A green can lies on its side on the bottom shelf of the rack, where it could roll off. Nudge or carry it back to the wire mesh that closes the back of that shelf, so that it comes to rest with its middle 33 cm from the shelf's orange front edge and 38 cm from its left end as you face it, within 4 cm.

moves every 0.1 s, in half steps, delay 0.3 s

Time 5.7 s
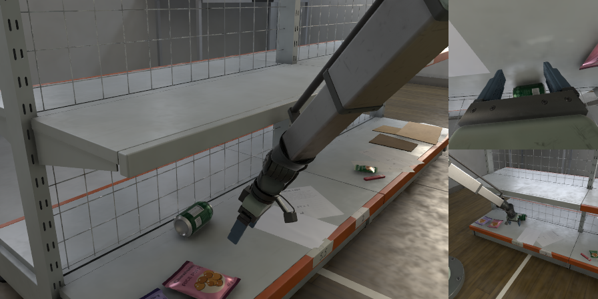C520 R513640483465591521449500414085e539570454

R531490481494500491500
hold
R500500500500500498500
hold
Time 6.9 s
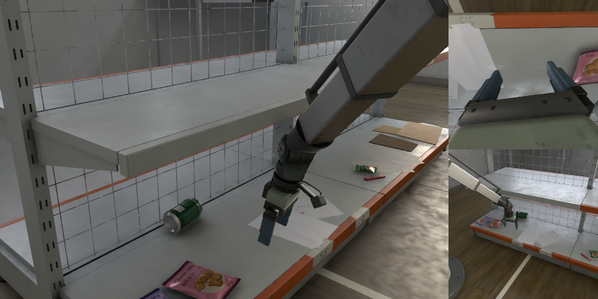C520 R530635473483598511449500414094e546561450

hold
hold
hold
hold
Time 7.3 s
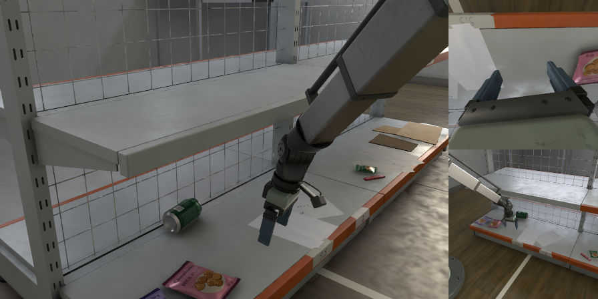C520 R530635473483598511449500414094e546561450

hold
hold
hold
hold
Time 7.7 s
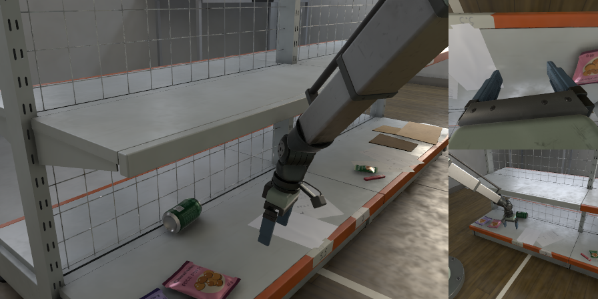C520 R530635473483598511449500414094e546561450

done
